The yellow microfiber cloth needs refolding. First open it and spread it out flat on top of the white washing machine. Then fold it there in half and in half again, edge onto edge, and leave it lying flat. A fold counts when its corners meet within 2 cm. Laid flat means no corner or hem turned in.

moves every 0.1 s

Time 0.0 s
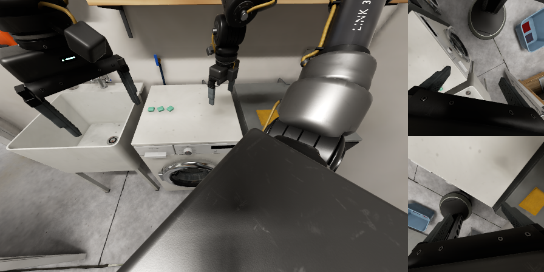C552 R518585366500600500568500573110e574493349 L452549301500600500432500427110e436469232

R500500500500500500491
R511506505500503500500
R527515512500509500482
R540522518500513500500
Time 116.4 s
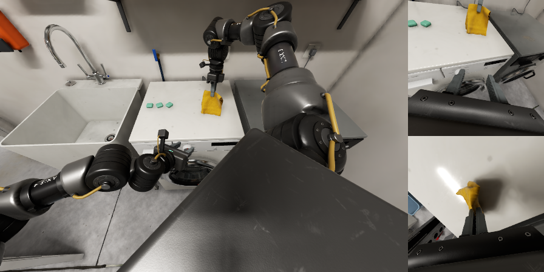C552 R513617414493598484540518590003e551532374 L482615326535558574591500458050e394574260

R509509522504500499500
R510511522503500498500
R510513522503500498500
R509515522504500498500
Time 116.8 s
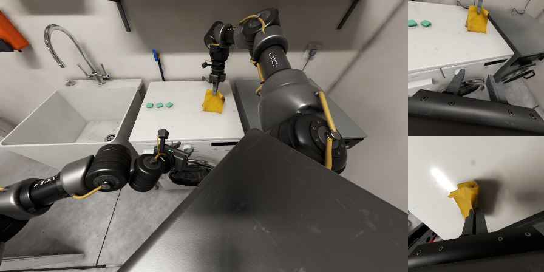C552 R517622422495599488540513591003e545535375 L482615326535558574591500458050e394574260

R510516521504500499500
R509516519
R508516516501500500500e482520502
R506517514e477526502
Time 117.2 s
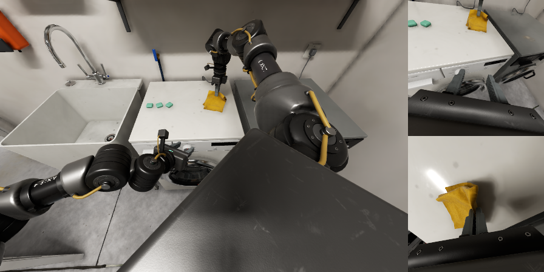C552 R521629430495599490540511591003e539542376 L482615326535558574591500458050e394574260

R505517513
R504515510
R503512507
R503510505
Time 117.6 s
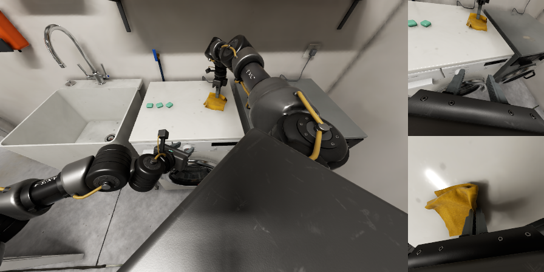C552 R522635434496599490540511591003e531552376 L482615326535558574591500458050e394575259

R503509505
R502506503
hold
hold
R500501500
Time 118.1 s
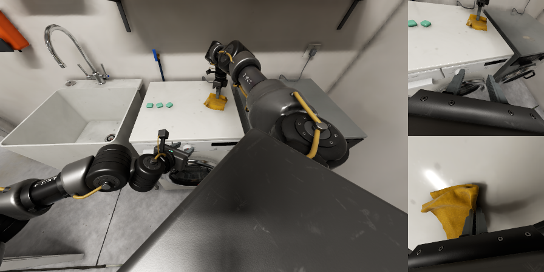C552 R523637435496599491540510591003e529555376 L482615326535558574591500458050e394575260

hold
hold
R500501500500500500512
hold
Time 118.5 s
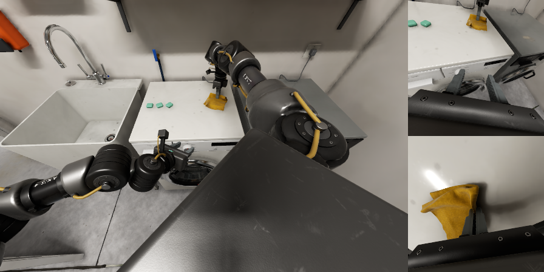C552 R523637435495599491540510591003e529555376 L482615326535558574591500458050e394575260

hold
hold
R502498501503501498517
R507494505508501496500
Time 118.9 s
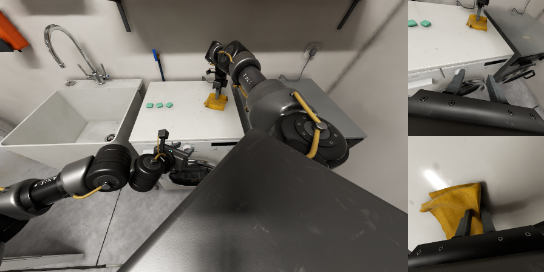C552 R523637435496600492540509591029e530555376 L482615326535558574591500458050e394575259

R510490508512500495517
R511487509513499494500
R510490511513500495500
R509495513511500495500
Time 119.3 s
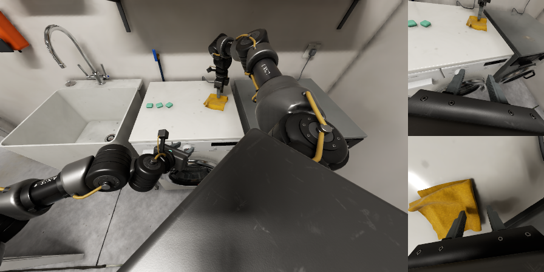C552 R527633439504599509540490591046e544547377 L482615326535558574591500458050e394575260

R508501514508500497500
R506507512
R505509508
R502507503e495510499
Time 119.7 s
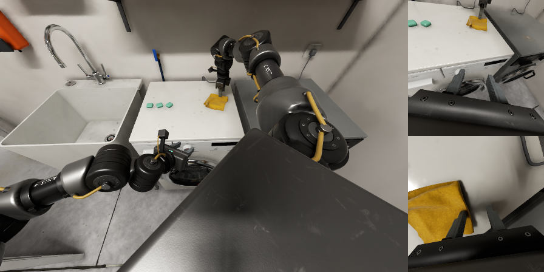C552 R530635444507598516540483590046e545549377 L482615326535558574591500458050e394575259

R500505500e499509499
R500504499
R500503500
hold
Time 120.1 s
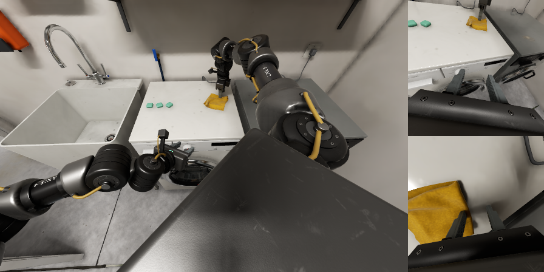C552 R530637444507598516540483590046e545551377 L482615326535558574591500458050e394574260

hold
R498491499
R494481498
R483478500
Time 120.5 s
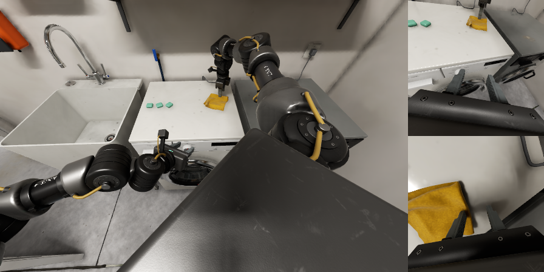C552 R529634443506598516540483590046e545549376 L482615326535558574591500458050e394574259

R473483503
R470494507500500499500
R475505509
R485512508
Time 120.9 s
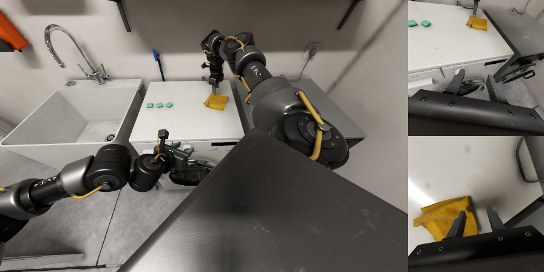C552 R519630446507598516540482590046e530550376 L482615326535558574591500458050e395574260

R495513505
R503511504
R504508506
R503505507
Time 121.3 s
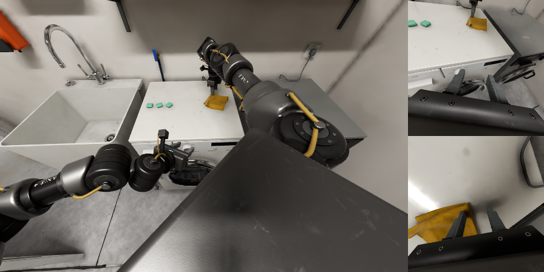C552 R518635448507598516540482590046e521558375 L482615326535558574591500458050e394574260

R501502507
R502501506
R503501505e498507499
Re499507498
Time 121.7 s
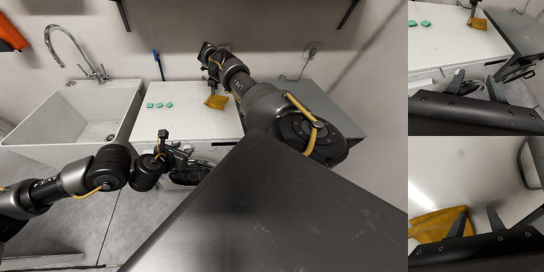C552 R519636451507598516540483590046e520561374 L482615326535558574591500458050e394574260

hold
hold
hold
hold
hold
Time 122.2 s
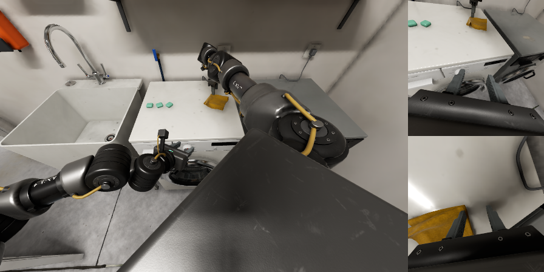C552 R519636451507598516540482590046e519561374 L482615326535558574591500458050e394574260

R499490498e504487501
R497481493500501501511e507477503
R492481485499505503500e512475503
R487488478497509505522e523477504
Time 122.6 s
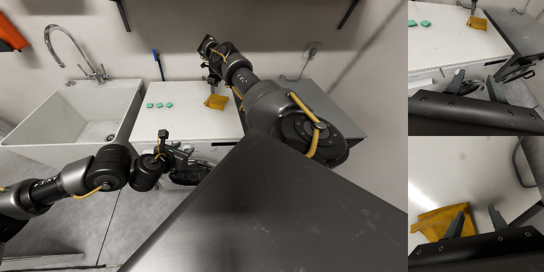C552 R518631448506599516543483589057e522555375 L482615326535558574591500458050e394575260

R484490476496511507500e535478505
R483492476495511508518e536481504
R481499475495509507500
R481510475494506505500
